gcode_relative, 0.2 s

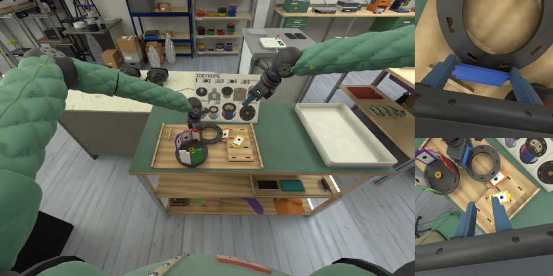R 707 -165 339, 27 38 -88, 82 -57 0, 26. L 793 65 44, 2 -4 -100, -90 -44 0, 89. Base. Head 0 48. Camera 146 -2 743, 66 1 -75, 1 -100 0

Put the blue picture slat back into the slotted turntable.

T1 G91 G1 X0.0 Y0.0 Z0.0 A0.0 B0.0 C0.0 S26.9
T2 G91 G1 X2.3 Y0.0 Z5.4 A0.0 B0.0 C0.0 S78.9
